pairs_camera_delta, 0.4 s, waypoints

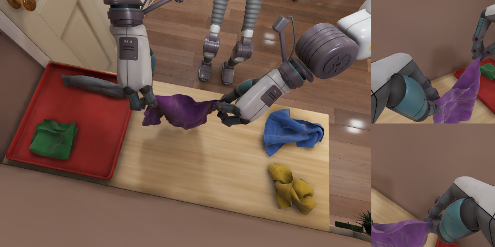R -91 -63 499, 2 43 90, -6 90 -43, 0, tips 20 62 149, 34 68 156, 6 64 154. L 92 -48 549, -53 4 85, 43 -85 30, 0, tips 20 -51 153, 30 -63 155, 5 -60 153. Base. Camera 765, 3 -29 -96

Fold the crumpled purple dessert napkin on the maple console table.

R: position x=-5 y=-3 z=+6 rotation rx=+1.8 ry=-3.8 rz=-7.2 thumb thumb_x=+5 thumb_y=+20 thumb_z=-11 index index_x=-6 index_y=-25 index_z=-12 middle middle_x=+0 middle_y=-9 middle_z=-6 | L: position x=+5 y=+3 z=-14 rotation rx=-4.9 ry=+4.7 rz=-4.7 thumb thumb_x=+5 thumb_y=-35 thumb_z=-16 index index_x=-2 index_y=+26 index_z=-12 middle middle_x=+1 middle_y=+9 middle_z=-5 | base forward=+0 left=+0 turn_left=+0.0
